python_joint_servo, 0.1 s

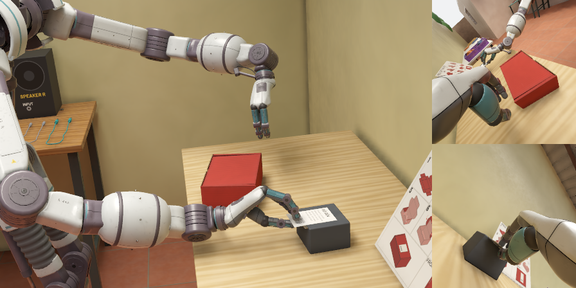R joints 28 38 -39 76 -94 -35 130, 815 -371 80, 88 -15 -45, 46 10 88, 5, tips 22 44 153, 30 69 156, 6 71 154. L joints 71 33 -67 70 100 -69 -72, 759 120 154, 6 -3 -100, 9 100 -2, 29, tips 21 -33 153, 30 -82 154, 5 -83 154. Torso joints 560. Base. Camera 747 -1777 823, -7 93 -35, 100 5 -8
right.servo_j([0.488, 0.665, -0.675, 1.327, -1.641, -0.617, 2.263])
right.gripper.move(0.005)
right.move_thumb(0.022, 0.044, 0.153)
right.move_index(0.030, 0.069, 0.156)
right.move_middle(0.006, 0.071, 0.154)
left.servo_j([1.232, 0.581, -1.169, 1.218, 1.753, -1.204, -1.251])
left.gripper.move(0.029)
left.move_thumb(0.021, -0.033, 0.153)
left.move_index(0.030, -0.082, 0.154)
left.move_middle(0.005, -0.083, 0.154)
torso.move(0.560)
base.move(0.000, 0.000, 0.000)

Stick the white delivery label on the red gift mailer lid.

right.servo_j([0.489, 0.665, -0.675, 1.325, -1.641, -0.617, 2.264])
right.gripper.move(0.000)
right.move_thumb(0.021, 0.047, 0.153)
right.move_index(0.030, 0.069, 0.154)
right.move_middle(0.006, 0.065, 0.154)
left.servo_j([1.233, 0.581, -1.170, 1.219, 1.753, -1.204, -1.250])
left.move_index(0.030, -0.082, 0.155)
